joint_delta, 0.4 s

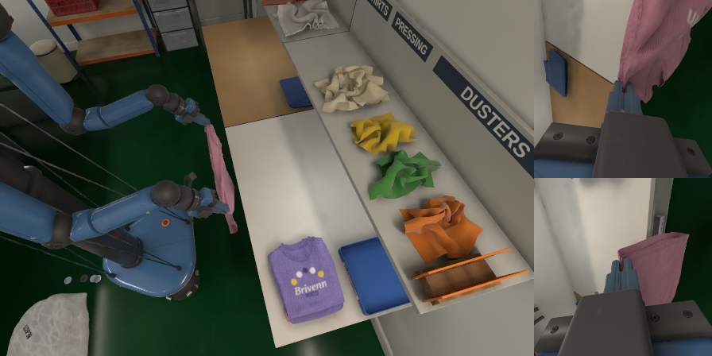R joints -3 -5 110 -2 -67 83, 535 -202 190, 60 -1 -80, -79 -17 -60, 4. L joints 0 -7 112 1 -68 -86, 522 216 190, 60 -1 -80, -80 -8 -60, 4. Torso joints 825. Base. Camera 615 -597 1002, 10 50 -86, 97 -24 -3

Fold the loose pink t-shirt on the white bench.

R502541347499605503501 L500537354500604499496 B500500500
